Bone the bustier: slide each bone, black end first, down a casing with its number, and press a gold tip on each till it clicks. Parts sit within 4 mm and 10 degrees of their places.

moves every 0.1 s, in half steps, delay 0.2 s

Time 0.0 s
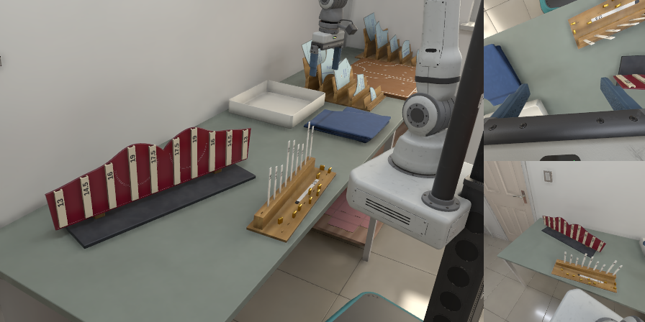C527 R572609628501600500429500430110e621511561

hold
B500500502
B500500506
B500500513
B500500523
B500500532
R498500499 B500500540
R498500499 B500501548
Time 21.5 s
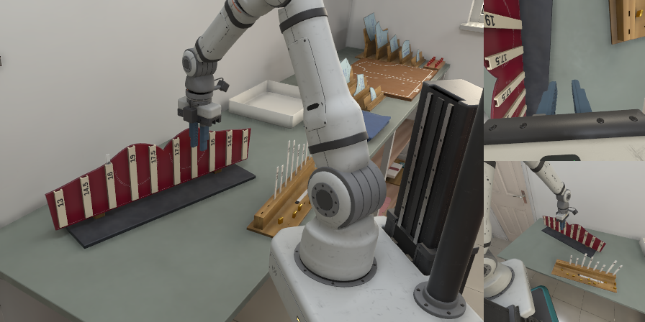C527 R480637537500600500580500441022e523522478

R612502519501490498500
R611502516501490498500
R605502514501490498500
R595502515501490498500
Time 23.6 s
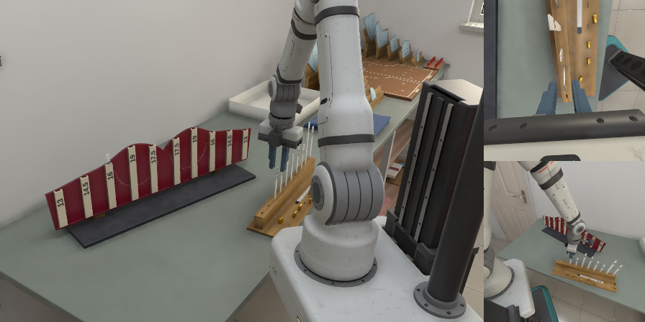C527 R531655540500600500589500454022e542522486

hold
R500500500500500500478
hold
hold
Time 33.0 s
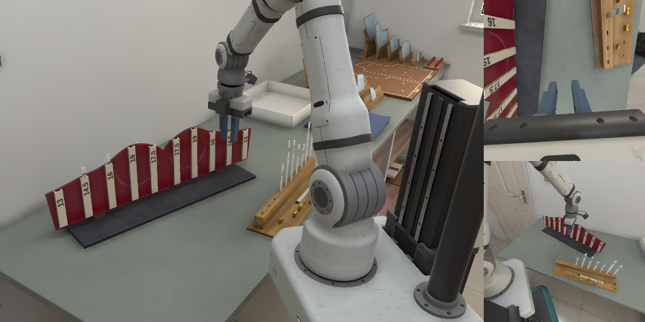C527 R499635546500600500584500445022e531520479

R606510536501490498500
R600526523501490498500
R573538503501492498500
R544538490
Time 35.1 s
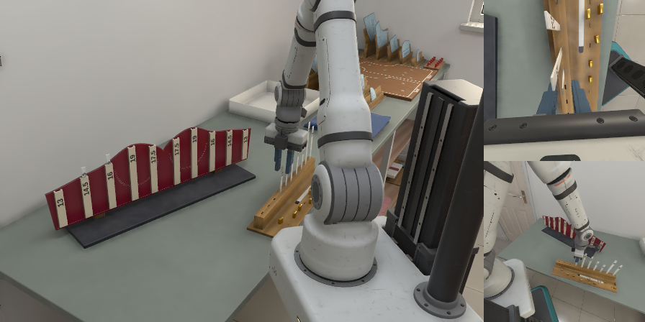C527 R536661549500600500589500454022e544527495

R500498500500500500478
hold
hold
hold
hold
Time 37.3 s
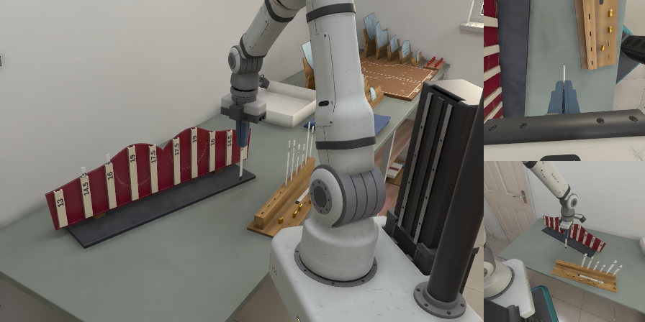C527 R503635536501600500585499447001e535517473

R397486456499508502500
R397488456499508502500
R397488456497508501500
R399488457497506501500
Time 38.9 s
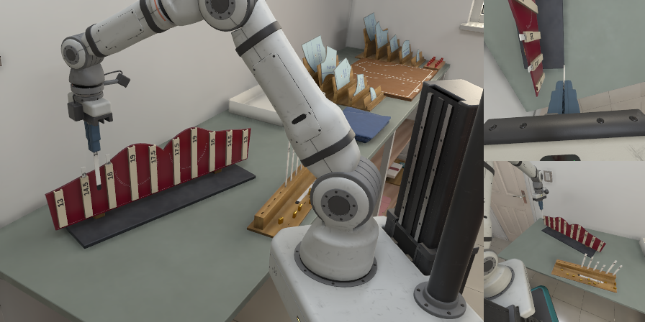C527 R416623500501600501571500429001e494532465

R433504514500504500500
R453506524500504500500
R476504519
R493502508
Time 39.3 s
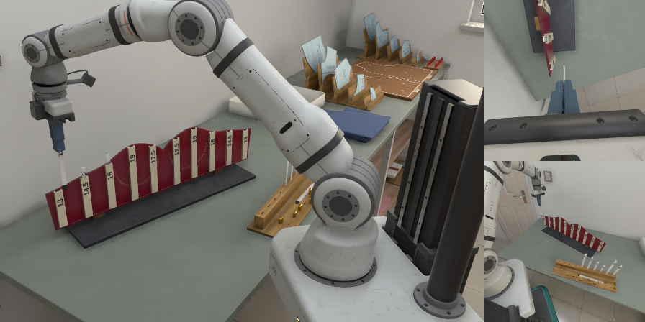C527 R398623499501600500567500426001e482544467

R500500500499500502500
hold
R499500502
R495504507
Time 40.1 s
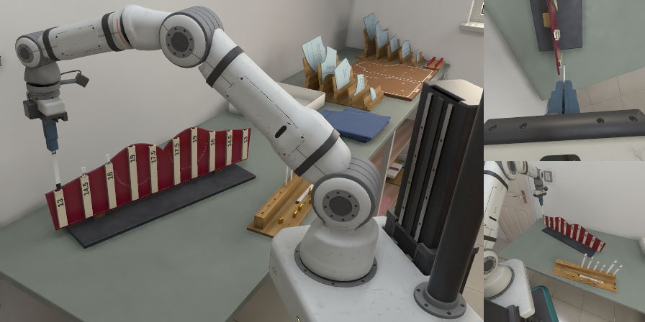C527 R393624503500600500567500425001e478549469

R497516501
R500516500
R502516501
R502512501
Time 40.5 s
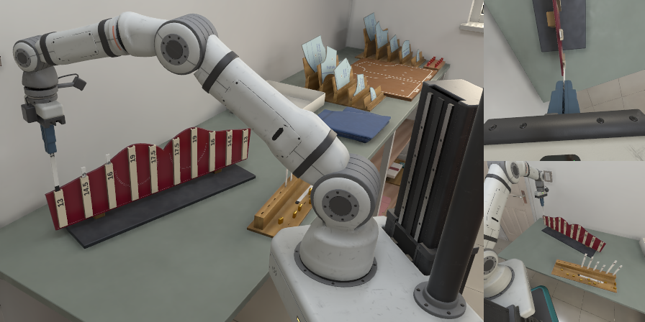C527 R392628504501600500567500425001e476553470

R500508500500500500500
hold
R501502498
R501506498
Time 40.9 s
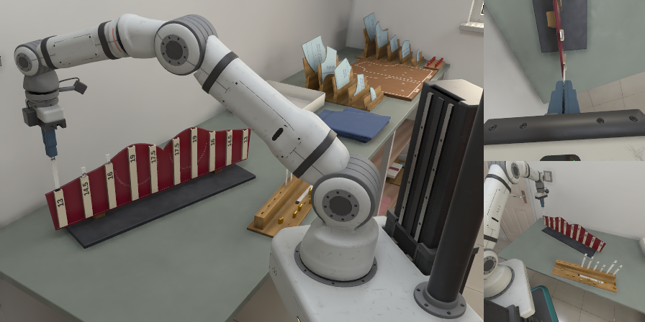C527 R392629504500600501567500425001e476553470

R501524498
R500548500
R500578500
R500594500
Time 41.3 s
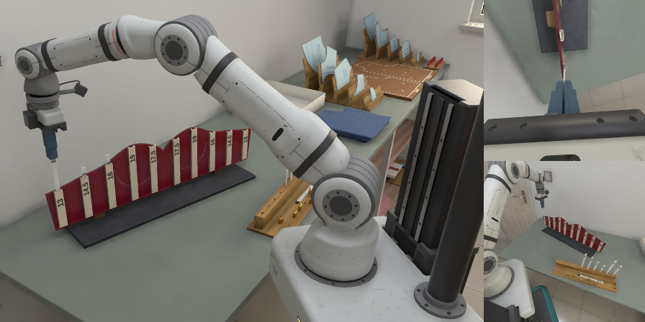C527 R392632504500600501567501425001e476553470

R500588500
R502568501
R502548501
R503534499
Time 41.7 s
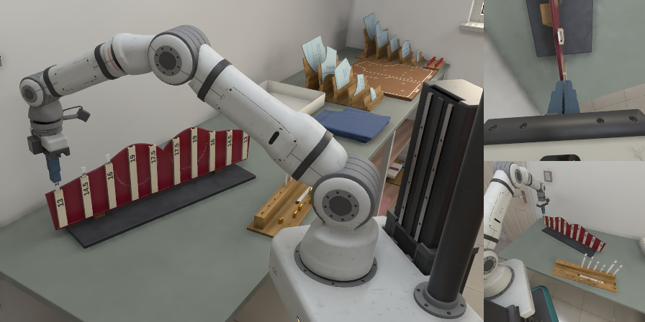C527 R391648504500600501567500425001e472558472

hold
R501512498
R500512500
hold
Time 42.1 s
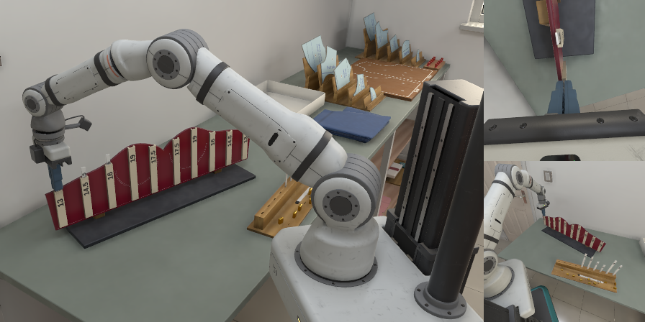C527 R392653504500600501567501425001e471560472

R500512500498500499510
R500508500498500499509
R500504500
hold
R500498500
hold
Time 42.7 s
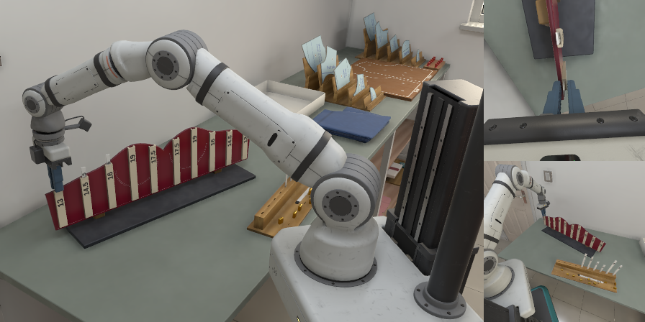C527 R392653504500600500567500425010e471560472

R500494500500500500512
R500472500
R506450496
R528446480502498501500
R556456467500496500500
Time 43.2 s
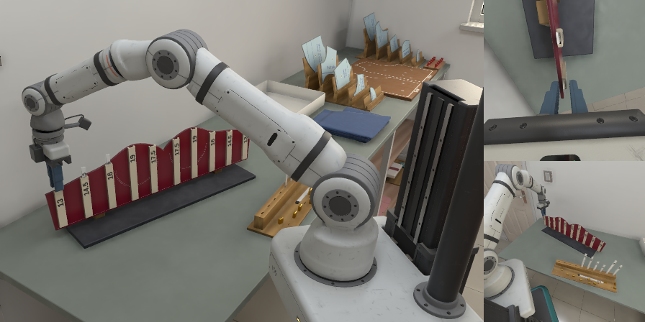C527 R392651504500600500567500425020e472560472

R581470480500494500500
R599482508500492500500
R603488533500492500500
R601488545500492500500
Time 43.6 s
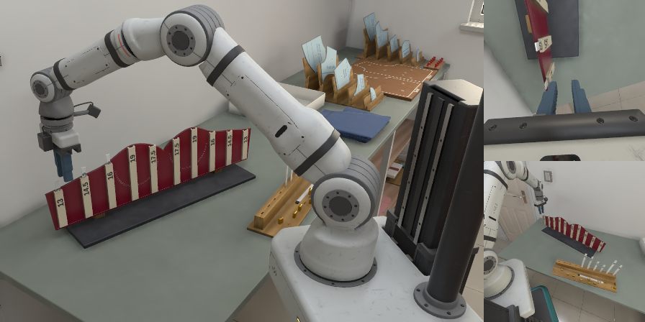C527 R402642500500600500569500427022e481546468

R599488548501492498500
R599488550501492498500
R597488550501494498500
R597488550498494499500
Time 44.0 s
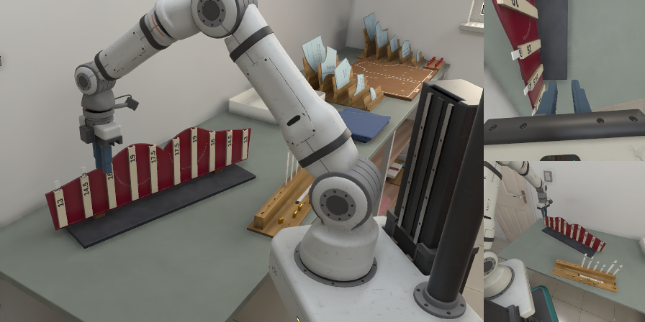C527 R424640508500600501573501432022e494534470

R599488550500492500500
R599488550501492498500
R599488548501494498500
R598490548501494498500
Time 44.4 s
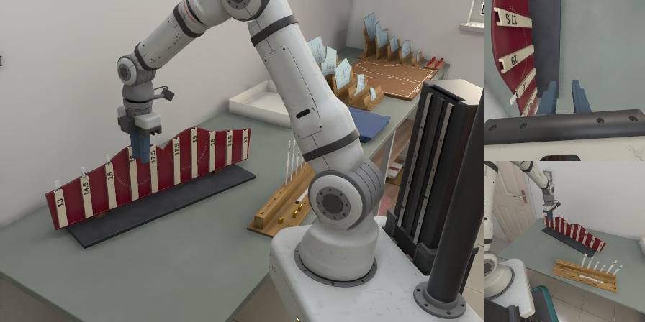C527 R445637518499600500576500435022e507527473

R599488550500492500500
R599488550500492500500
R599488548501494498500
R599490548501494498500
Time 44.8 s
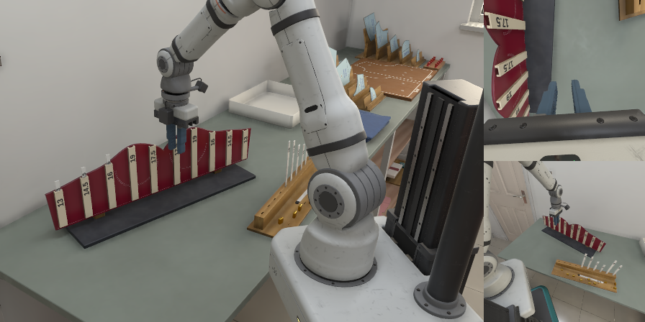C527 R466635529500600500580500440022e518522475

R597490550501494498500
R599488550501492498500
R599488548501492498500
R599488548500494500500
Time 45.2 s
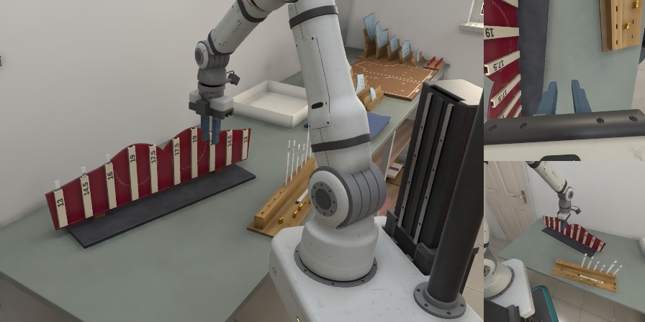C527 R487633539500600500582500443022e528520476

R597490550500494500500
R597490550501492498500
R599490550501492498500
R598488548503494499500
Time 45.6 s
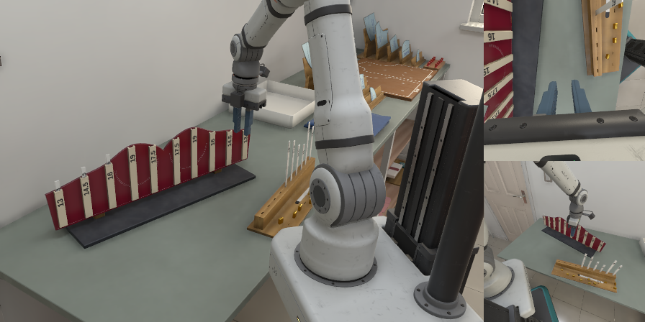C527 R508630549499600499585500448022e536519479

R589490543502494501500
R572492536500494500500
R548496526
R525498513
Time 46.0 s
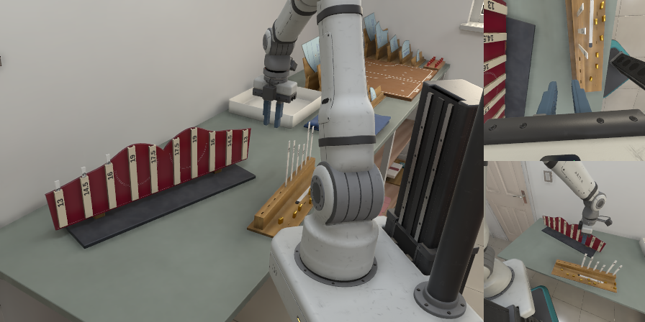C527 R528628559499600500588501453022e544520482

R509498503501500498500
hold
hold
hold
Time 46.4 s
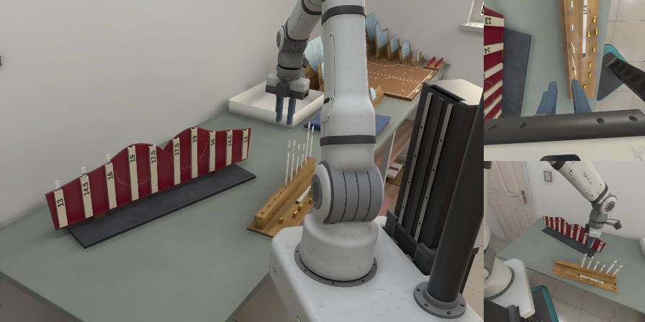C527 R535627562500600500589500454022e546520484

R512520491
R525540483
R528550482
R520548486
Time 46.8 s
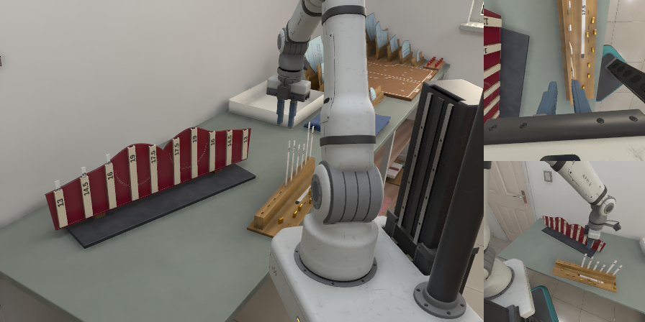C527 R537630561500600500589500454022e546520485

R511544493
R505542498
R501540498
R500536500
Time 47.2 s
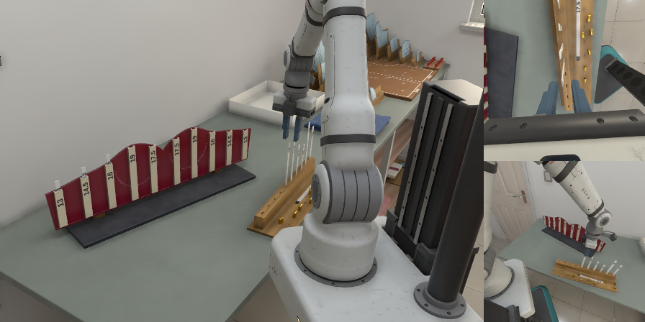C527 R540640559500600500589500454022e547522488

R500522500
hold
hold
R498498499500500500478
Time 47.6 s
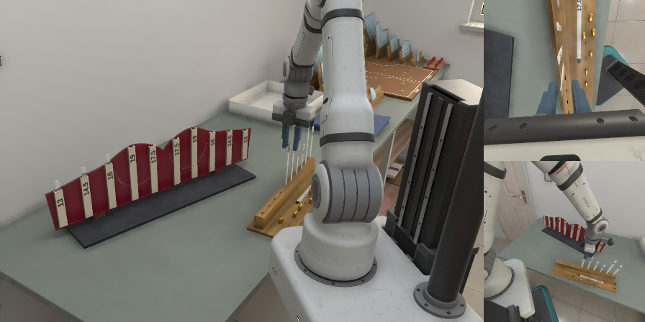C527 R541646559500600500589500454022e547524492

hold
hold
hold
hold
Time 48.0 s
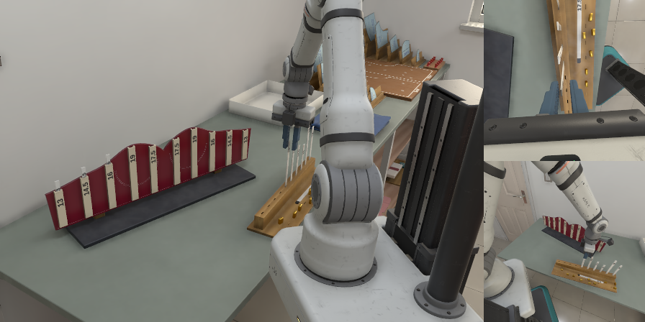C527 R540646559500600500589500454012e547524492

hold
hold
hold
R502474501
R500448500
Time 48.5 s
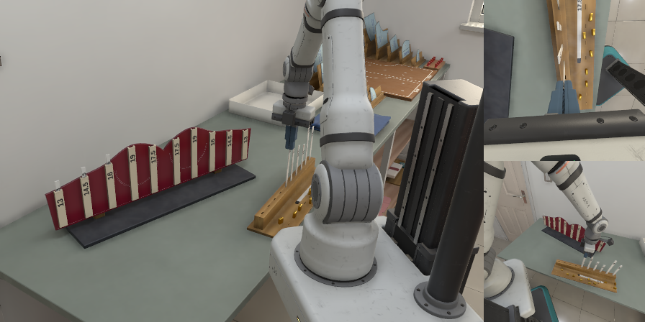C527 R540646559500600500589500454001e547524492

R500422500
R494410498
R471414492500502500500
R442426483500506500500
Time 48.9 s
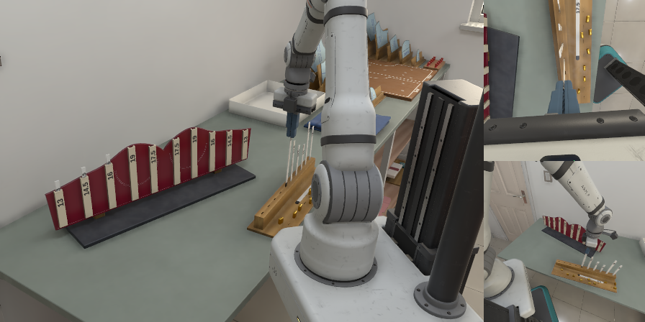C527 R540634559500600500589500454001e548521486

R417446477500508500500
R404460472500510500500
R399466468500510500500
R399466468499510502500
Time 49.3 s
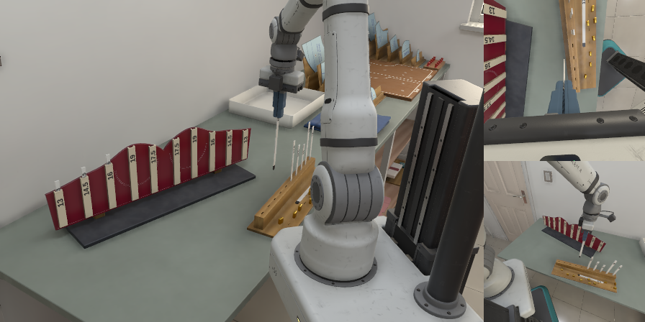C527 R527620555500600500587500450001e545517476

R398468470499510502500
R398468470497510501500
R398468470497508501500
R398468470499508502500
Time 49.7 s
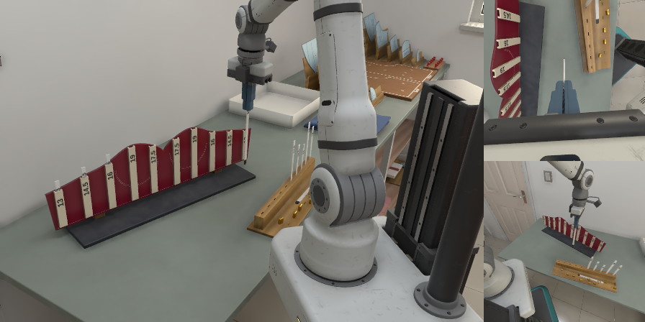C527 R506613549500600501583500444001e539516471

R399468468500510500500
R399468468500510500500
R398468470499510502500
R398468470499510502500
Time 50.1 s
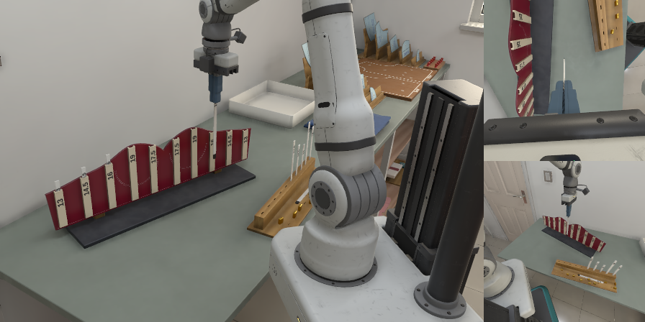C527 R484606542501600500579500438001e533516470

R399468468499510502500
R399468468500508500500
R398468472500510500500
R397472478499510502500
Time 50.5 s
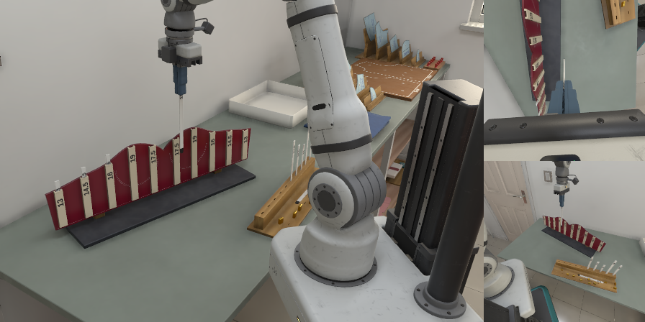C527 R463599536500600500574500433001e525518470

R405480491499510502500
R417488506499508502500
R435498521499506502500
R453504525500506500500
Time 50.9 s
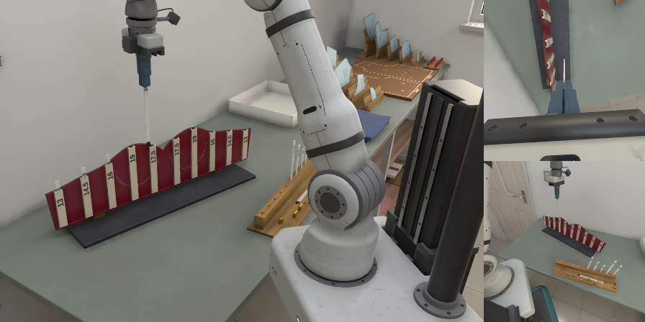C527 R442593532500600501569500427001e514523472

R476504519
hold
R502498501
hold
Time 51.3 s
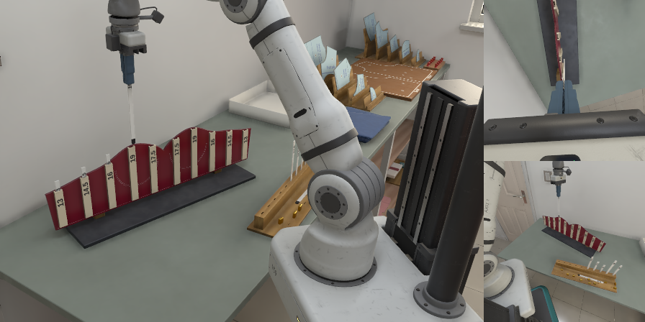C527 R433594537501600500566500425001e505530478

R499500502
R493506508
R486512514
R487518512
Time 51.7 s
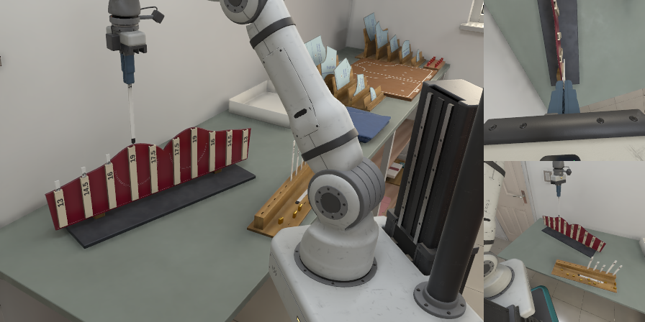C527 R433594537500600501566500425001e505530478

R494520506
R500522500499500502500
R500520500
R500512500
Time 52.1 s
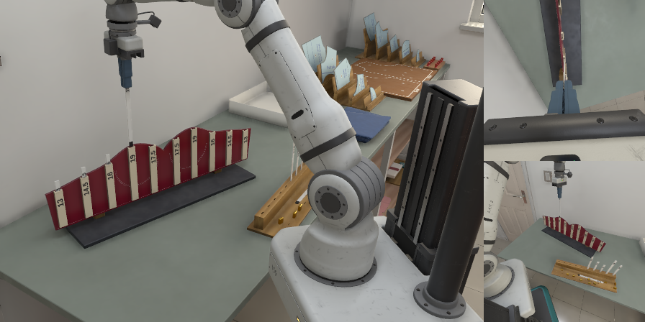C527 R431598539500600500566500425001e503533480

hold
R498504499
hold
R500506500
R500526500
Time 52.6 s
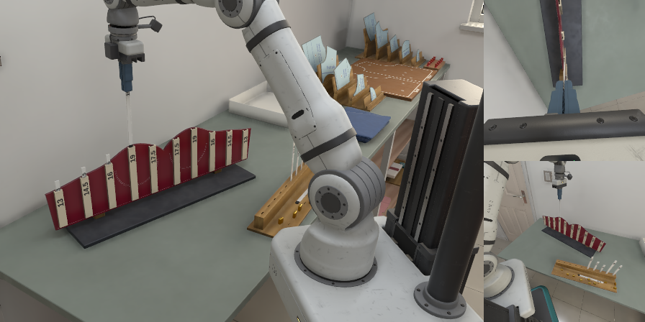C527 R431600539500600500566501425001e503533480

R500552500
R500582500
R500606500
R500618500
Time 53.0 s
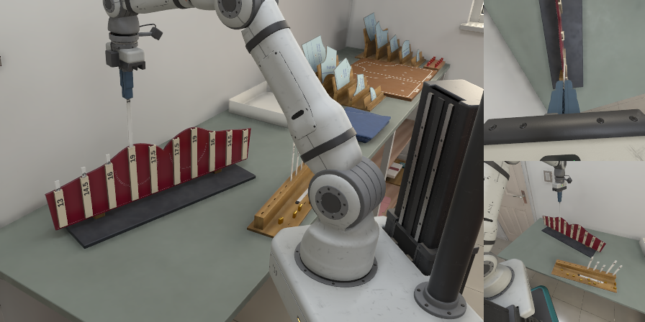C527 R431606539499600500566501425001e502533481

R499616502
R501602503
R502582501
R502558501
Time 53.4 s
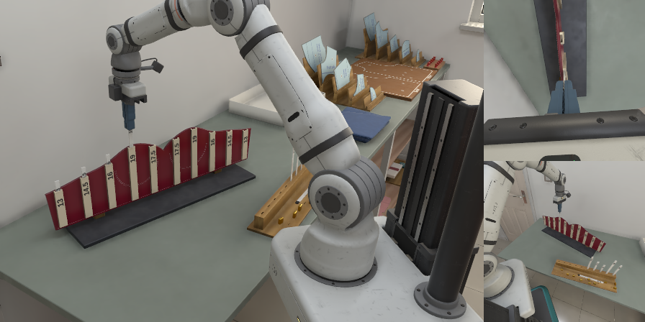C527 R431628539499600500566500425001e499537484

R502538501
R502522501
hold
hold
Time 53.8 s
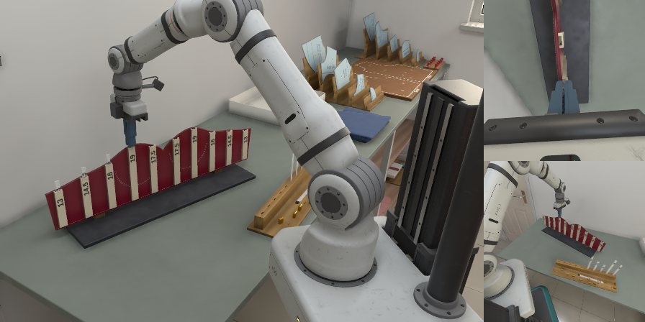C527 R431638539499600500566500425001e496541486

R502506501501500498510
R502504501501500498509
R502502501
R500498500500500500500
R500496500
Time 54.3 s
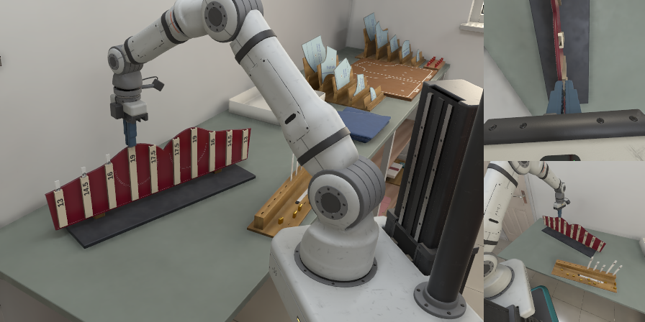C527 R431638539500600500567500425008e496541486

R500494500500500500512
R500474500
R506454502
R535452510500496500500
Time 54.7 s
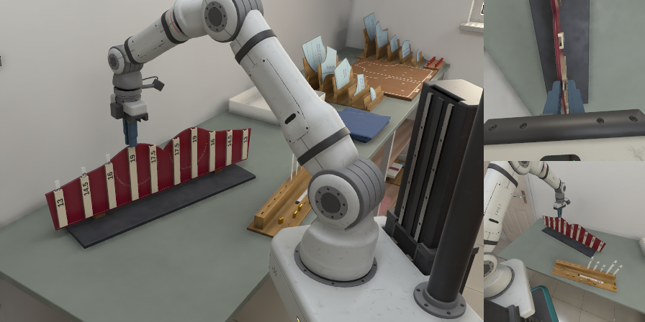C527 R431638539500600500566500425012e496541486

R567466520500494500500
R592484529500492500500
R602496530500490500500
R604502531500490500500
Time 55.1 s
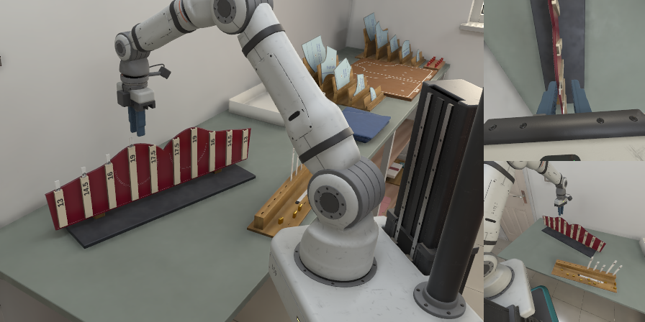C527 R438629541500600500568500427022e502535484

R604502531501490498500
R603502533501490498500
R603502533500490500500
R606502532500490500500
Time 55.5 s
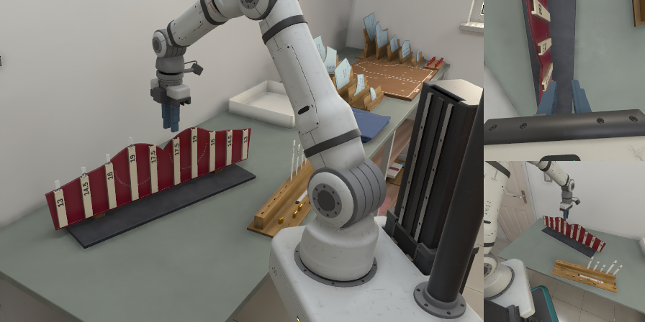C527 R460629548500600500573500432022e514529485

R606502532501490498500
R604502531501490498500
R603502533501490498500
R604502531500490500500
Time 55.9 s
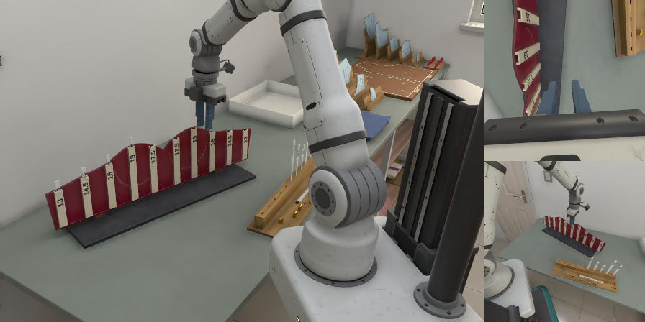C527 R482630554499600500578500438022e524525486

R604502531500490500500
R604502531501490498500
R603502533501490498500
R603502533501490498500
